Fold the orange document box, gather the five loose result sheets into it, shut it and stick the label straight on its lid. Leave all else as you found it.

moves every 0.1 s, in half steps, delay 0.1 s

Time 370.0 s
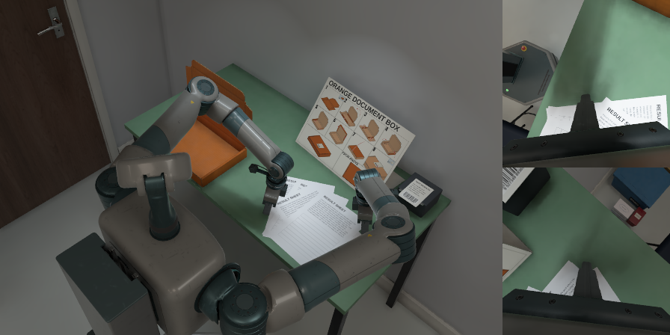C548 R603856497514599497476500403000e590755421 L517856518487599505524498597000e461748551

L497504495
hold
R493504496500500500540 L495504496497500500540
R492504504500496500540 L503504490497496500540
R487504513499490502540 L515504479499490502540
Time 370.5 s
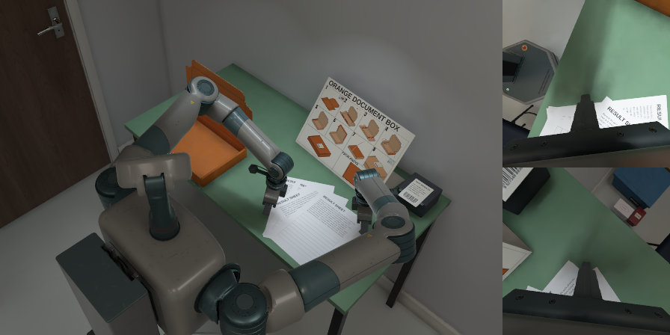C548 R603856498514599498477501403005e590755421 L517856518487599504523499597000e461748551

R486504517499484502540 L525504464499486502540
R485504524502482501540 L536504460500484500540e542512478
R495502519502486501540 L527504468498486499540e528508485
R503498513500492500540 L511500483498490499540e509502495
R508500499500498500514 L495500493498496499523e500504500
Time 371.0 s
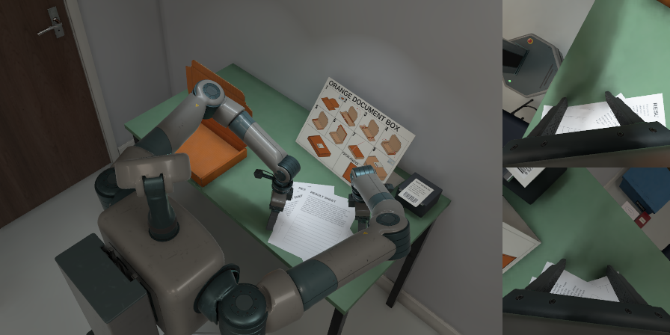C548 R600856502514599499487501401113e588756424 L522856512485599503514499599104e466749548

R509502495 L491504498e495506503
R505504494 L493506502e496508502
hold
hold
hold
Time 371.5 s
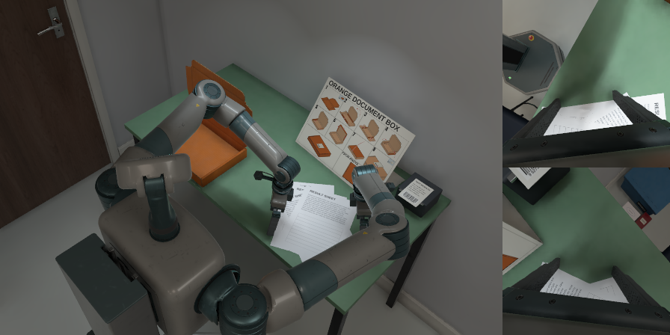C548 R602856503513599499488500401127e588757424 L522856512487599502512499599127e466749548

R503502497501500498460 L495504503499500502460
R503504497501500498460e496500507 L495504503499500502460
R503504497501498498460 L496504502500500500460
R502504501500498500460 L498506499499500502460
R500504503500500500460 L497504500499500502460
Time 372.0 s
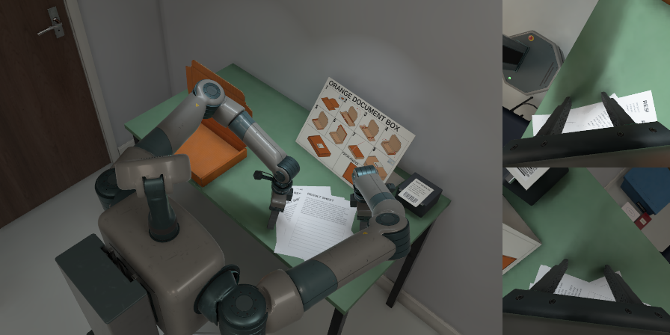C548 R602856502514599499488500401088e588756424 L521856512487599503512499599067e466749548

R502504501501500498460 L499504502499500502460
R499502494501500498460 L496506502500500500473
R499502494501500498460
R501504498500500500500 L496506499
hold
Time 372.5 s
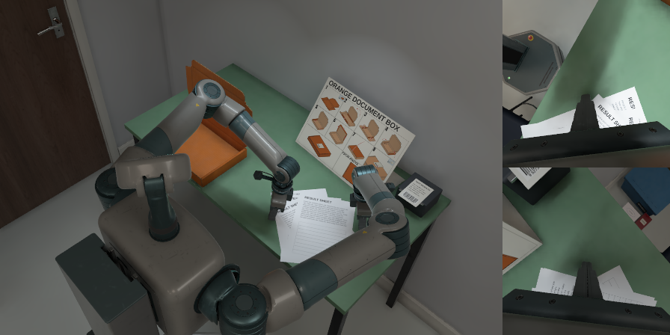C548 R602856502514599499488501401000e588756424 L521856512487599503512499599000e466748548

hold
R495502503501496498500 L502506494499496502500
R488502511501492498500 L513506487499492502500
R479502519500488500500 L523506482497488500500
R472504524500486500500 L525506482497486500500
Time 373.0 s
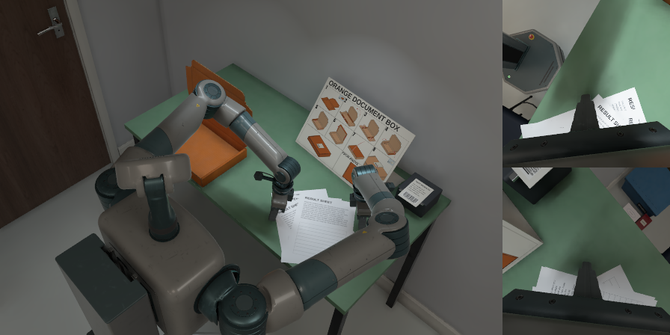C548 R602856503514599499489500401000e588756425 L522856511487599503511499599000e467749548

R470504527502486501500 L527506483499486502500
R468504528502484501500 L525506482500486500500
R474504522502488501500 L520506485500488500500
L512506492
R488504508 L504506498498498499500
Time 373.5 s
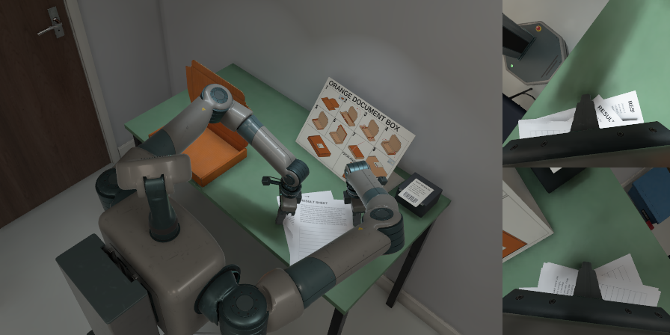C548 R598856507515599499500499400000e585756429 L528856507486599501500499600000e472750545

hold
hold
hold
hold
R486504501502500501540 L507506501500500500540
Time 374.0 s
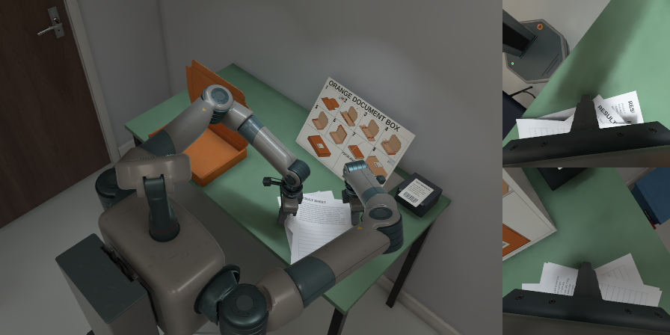C548 R596856508515599500502500400000e585757429 L529856507486599500498499600000e473751545

R479504501502500501540 L514506502500500500540
R470504501500500503540 L519506503500500500540
R469502500500500503540 L517504504500500500540
R482500500500500503540 L507502504498500499540
R497498495497500503540 L497500497497500497540
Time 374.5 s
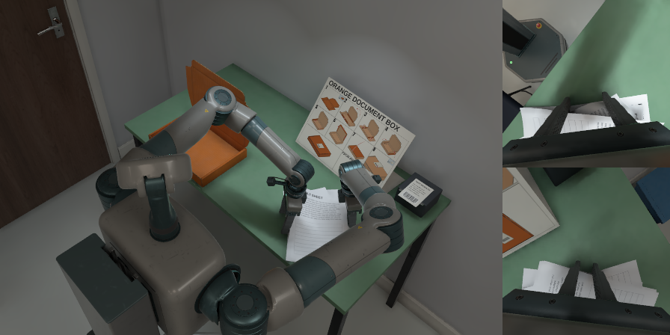C548 R593856509516599501502501400039e585756429 L532856508486599501498499600090e475751543

R502498494499500504540 L493498496498500499536
R505498494499500502540
R501496496500500500540
R498496499500500500520
R498496499
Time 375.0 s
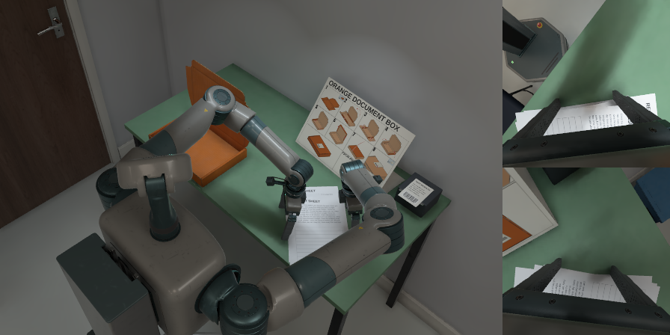C548 R593856508514599500502500400128e585756429 L532856507486599500498500600128e474751544

hold
hold
L497500500
L499500502
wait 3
R498486499 L498486499
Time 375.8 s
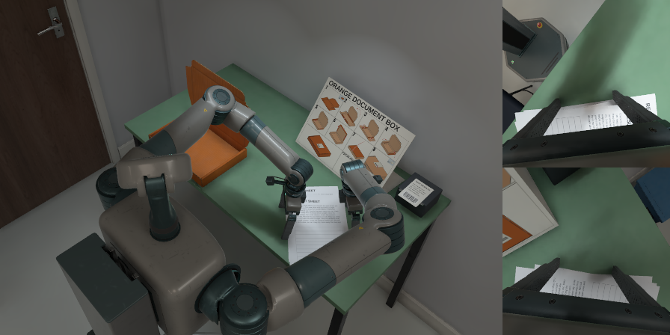C548 R593856508514599501502500400128e585756429 L532856507486599500498500600128e474751544

R501474496 L495474496
R520474485e506486492 L484474484e496480502
R537486474e511490483 L472486474
R535496477e509500486 L475496477
hold
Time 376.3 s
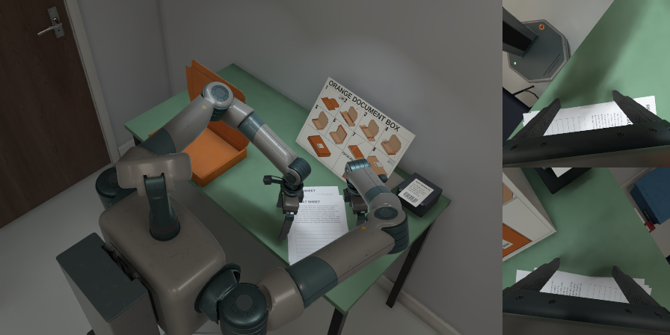C548 R597852506514599501502500400128e587753426 L529852505487599500498500600128e473748544

R504500495
hold
hold
R498498499500500500460 L498500499500500500460
R498502499500500500460 L498504499500500500460
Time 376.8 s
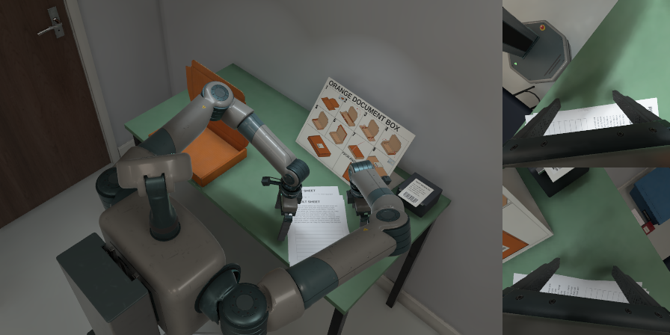C548 R599853505514599501502500400128e588753425 L528852504486599500498500600128e473748545

R498516499500500500460 L498516499500500500460
R496526499500500500460 L500526497500500500460
R486524498500500500460 L507524498500500500460
R474510499500500500460 L516512500500500500460
R463504498500500500460 L520504498500500500460
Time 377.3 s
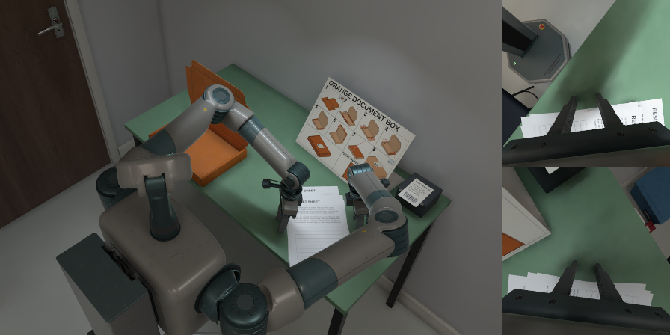C548 R598856505514599500502500400030e587756426 L529856504486599500498500600036e473750544

R463504501500500500485 L524504499500500500468
R472504500 L517504498
hold
hold
R493504499
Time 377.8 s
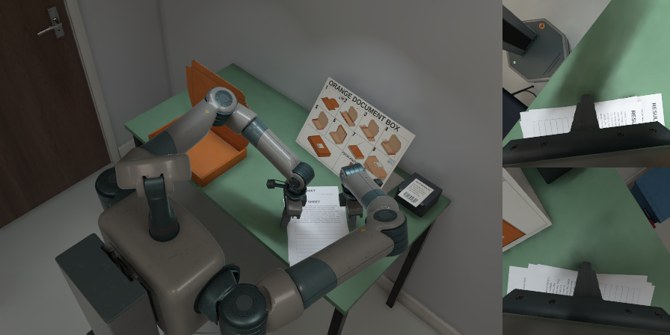C548 R593856505515599501502500400000e587755426 L532856504485599500498500600000e476751542

hold
R494504501500500503540 L504504498501500498540
R493504499500500503540 L506504499500500497540
R493504496500500500540 L506504499500500497540
R495504491500500500540 L503506490498502499540
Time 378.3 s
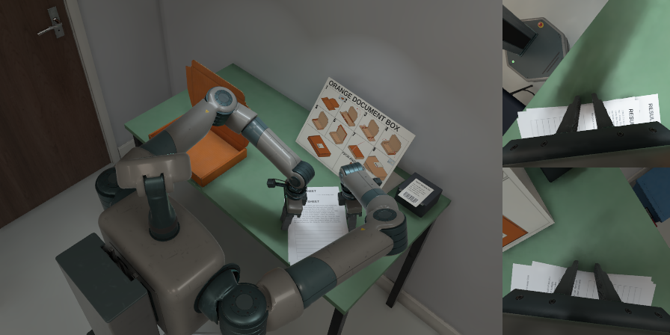C548 R592856506514599501502501400050e587755427 L532856505486599500497500600039e476751542

R495504491500500500540 L503504490500502500540
R503500490499500502540 L496502486499502502540
R509498492499500502538 L491498489500500500540
L488498498503500500523
hold
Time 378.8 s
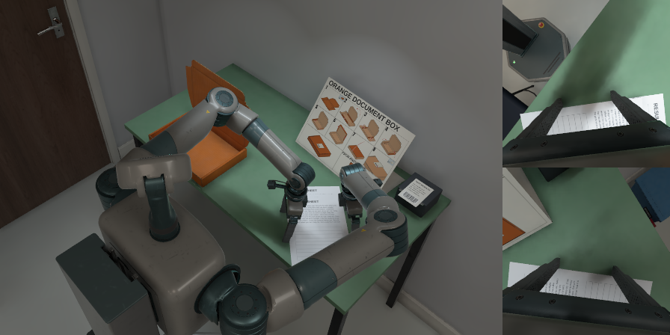C548 R592856505514599500502500400127e587755426 L533856503486599500498500600118e476751542

L496498502
hold
hold
R504466498 L493468499
R511440491501506498500e506464492 L488442505500504500500e484462510
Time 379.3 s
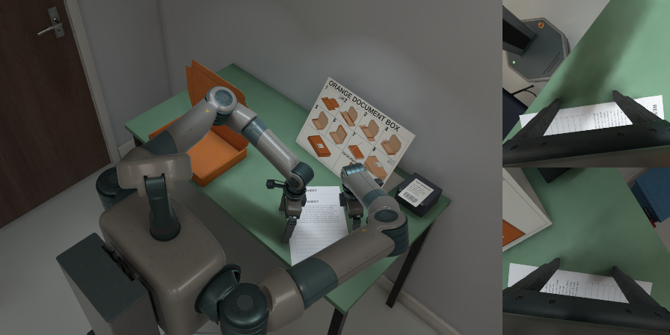C548 R593856505513599500502500400127e587755426 L532856504486599500498500600128e475751543

R516440453501528498500 L483442546500526500500e468460520
R512466408500554500500 L484466588500552500500e457480527
R503486380499574502500 L492486619499572502500e458492525
R491492373499584502500 L507492629500580500500e468502520
R472496375499588502500 L526494628502586501500e480508512
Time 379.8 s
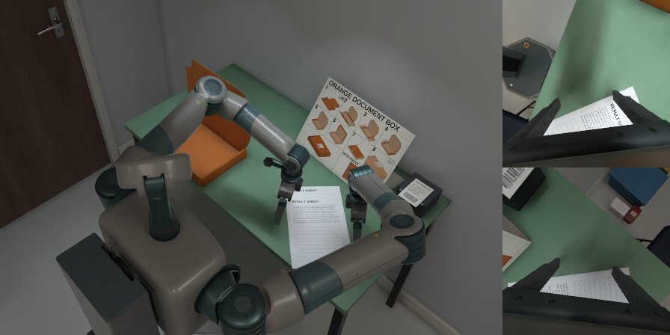C548 R596847489514599496469501405127e593747415 L529847520487599504531500595128e468744547

R455496382499590502500 L541494623503590500500e495510503
R436500389499590502500 L558498611503592500500e514520493
R423502399499590502500 L575500604501592498500e528526485
R408506410499590502500e507500472 L589504593501590498500e549534473
R398514420497586503500e508512475 L600512580501586498500e563542462
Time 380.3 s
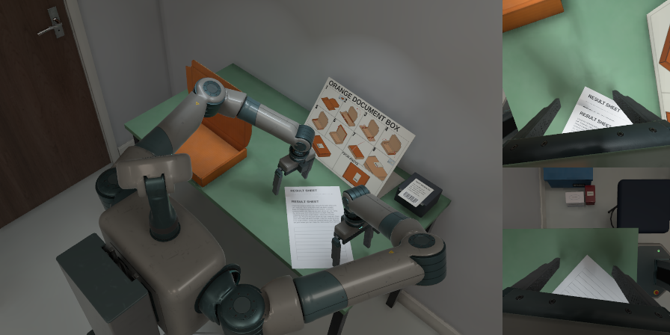C548 R584847464508599490415501448127e600742399 L541847546492599511585501552128e467747548

R394528440497580503500e503524497 L605528559504580498500
R400542458497568503500 L600542539503570497500
R429548479499544502500 L571546515503546497500
R463540501499520502500 L534540497
R486522523 L509524476
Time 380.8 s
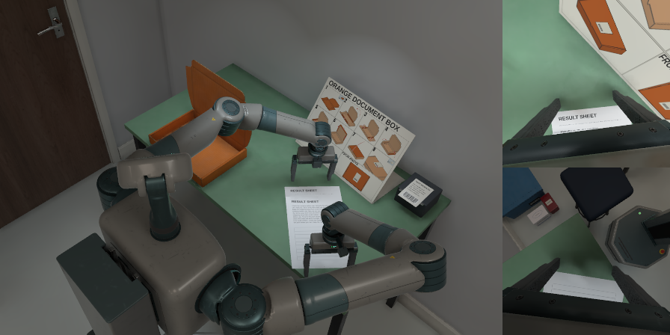C548 R564855454501599487400500497127e600747397 L561854557498599513600501503128e481758538

R495508537 L501510459
R496504549 L498504449
R498504553 L501504446
R498504546 L500504456
R498504530 L500504466
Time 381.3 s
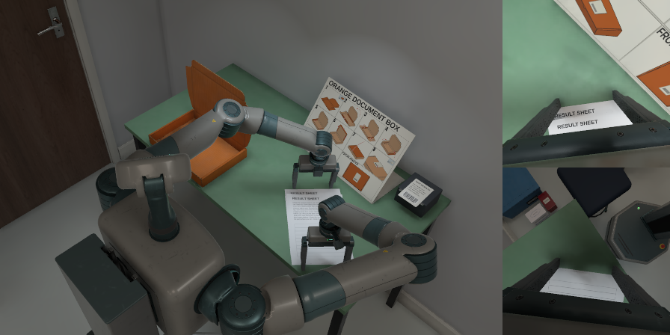C548 R563856462500599485400500499127e598750404 L562856549500599515600500502128e482759537

R498500514 L500500484
R498498499 L498496496
R499496492 L497496503
L497496503
L499496502500500500500
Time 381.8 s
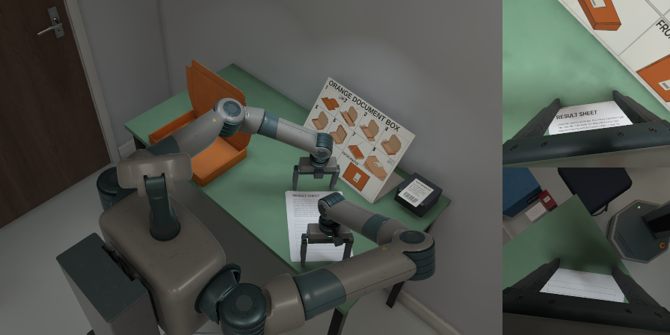C548 R563856464500599486400500498127e597750406 L562856547500599514600500502128e482758537

hold
hold
R499464494500500500460 L497464503500500500460e500478500
R494430492501498498460e502454488 L498434499498500499460e500460503
R466412503507484495460e494442508 L501434459493498499460
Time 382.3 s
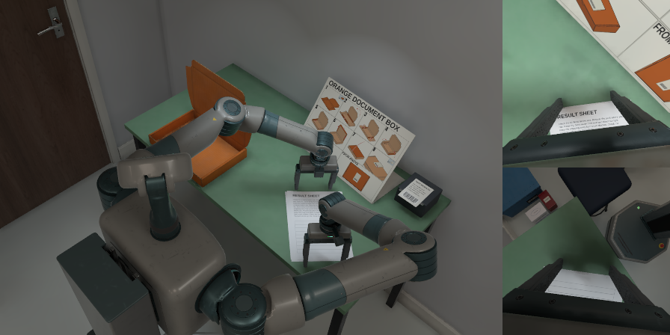C548 R563854463500599486400500498113e598749405 L562855548500599514600500502116e482757538

R431422518511468491473e483444533 L502470410483498499460
R401444535514454486500 L504516389479498501460
R388464544518448481500 L505546397479498501478
R379480545521444478500 L502556432
R376492542522444477500 L493548468493502499500
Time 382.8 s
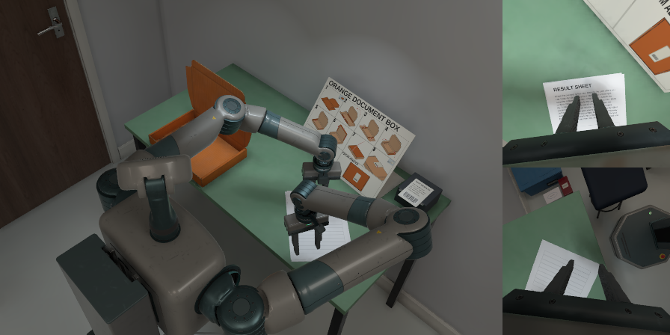C548 R546839469512599499405511470060e593737413 L563852529500600502600500503030e483755537

R375498541525444474500 L466526497498516499500e479516516
R373504540527444473500 L433510512498530499500e448496540
R376512537530446470500 L409506518500542500500e431488552
R378520534533448467500 L401506522499546502500e425488552
R388532529537454465500 L400506520500546503500
